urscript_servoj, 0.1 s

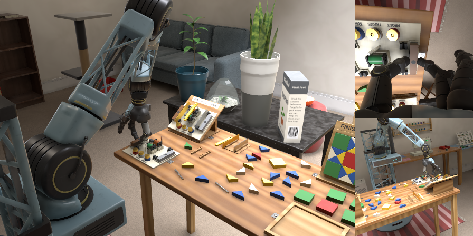R joints -5 46 37 106 -37 37 -28, 608 379 45, 1 10 -99, 0 100 10, 16, tips 0 -22 176, 30 105 171, 0 17 178, -30 106 171. Torso joints 435. Base. Camera -212 -713 754, 64 65 -41, 71 -71 -2
servoj([-0.0896, 0.7990, 0.6477, 1.8466, -0.6377, 0.6454, -0.4870])
rq_move(228)
set_thumb([0.000, -0.022, 0.176])
set_index([0.030, 0.105, 0.171])
set_middle([0.000, 0.017, 0.178])
set_ring([-0.030, 0.106, 0.171])
set_torso([0.435])
set_base([0.000, 0.000, 0.0000])

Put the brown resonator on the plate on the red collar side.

servoj([-0.0883, 0.7994, 0.6474, 1.8519, -0.6398, 0.6324, -0.4854])
rq_move(253)
set_thumb([0.000, -0.018, 0.175])
set_middle([0.000, 0.010, 0.176])
set_base([0.000, 0.000, 0.0001])
